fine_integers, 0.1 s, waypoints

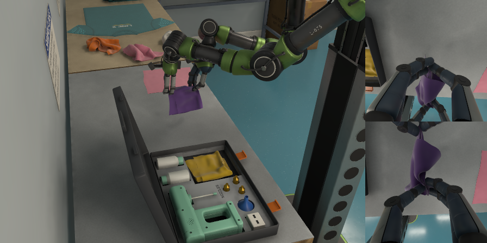R 427 -260 161, 36 -5 -93, 15 -98 12, 1, tips 0 -10 143, 12 5 147, -12 10 145. L 541 -236 164, 10 4 -99, -1 -100 -4, 0, tips 0 13 143, 12 7 143, -12 -2 144. Base. Camera 757 1035 884, -18 -81 -56, -98 21 0
42743,-26005,16079,29947,2654,5431,50,0,-983,14333,1151,522,14691,-1151,1032,14532,54120,-23556,16376,-30992,196,-1598,0,0,1344,14299,1152,672,14346,-1151,-168,14364,0,0,0

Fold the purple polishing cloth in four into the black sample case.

42769,-25970,18963,29962,2777,5520,0,0,-202,13997,1152,-581,14175,-1151,488,14315,54152,-23534,19214,-30996,369,-1622,0,0,982,14168,1151,852,14265,-1152,-39,14325,-28,74,0
